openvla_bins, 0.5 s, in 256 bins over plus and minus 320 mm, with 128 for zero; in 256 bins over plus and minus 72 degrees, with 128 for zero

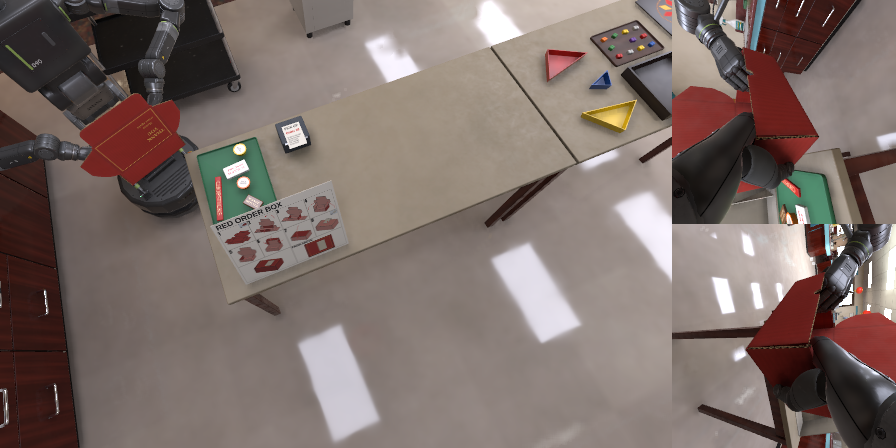R -848 -215 1368, 46 66 59, 69 -69 23, 4, tips 14 37 124, 21 56 124, 4 56 124, -12 57 121, -27 57 109. L -683 -390 1428, 48 66 58, 67 -70 24, 5, tips 13 -35 124, 21 -55 125, 5 -56 125, -13 -57 122, -28 -57 109. Base. Camera 1309, -3 -35 -94

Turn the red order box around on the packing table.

128 128 128 128 128 128 0 128 128 128 128 128 128 128 128 128 128 128 128 128 128 128 128 128 128 128 128 128 0 128 128 128 128 128 128 128 128 128 128 128 128 128 128 128 148 164 123
